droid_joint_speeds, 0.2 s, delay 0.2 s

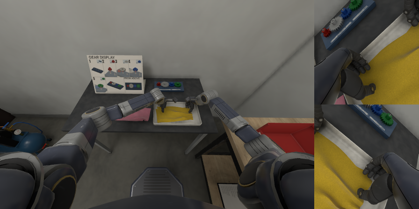R joints 52 52 -82 76 48 -59 18, 557 -235 23, -17 8 -98, 98 13 -16, 34, tips 15 22 124, 21 71 126, 5 70 125, -13 72 122, -28 73 109. L joints 6 57 -80 62 40 -60 49, 558 -49 23, -18 -5 -98, -96 23 16, 33, tips 15 -22 124, 21 -71 125, 4 -70 125, -12 -72 121, -28 -74 109. Torso joints 635. Base. Head 0 53. Camera 108 -1 668, 60 0 -80, 0 -100 0

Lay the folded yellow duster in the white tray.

[0.00, 0.00, 0.00, 0.00, 0.00, 0.00, 0.00, 0.63, 0.000, 0.000, 0.000, 0.000, 0.000, 0.000, 0.000, 0.000, 0.000, 0.000, 0.000, 0.000, 0.000, 0.000, 0.000, 0.10, -0.05, -0.03, 0.12, -0.05, -0.03, 0.01, 0.64, 0.000, 0.000, 0.000, 0.000, 0.000, 0.000, -0.005, -0.005, 0.000, 0.000, 0.000, 0.000, 0.000, 0.000, 0.000, 0.000, 0.000, 0.000, 0.00, 0.00, 0.00]
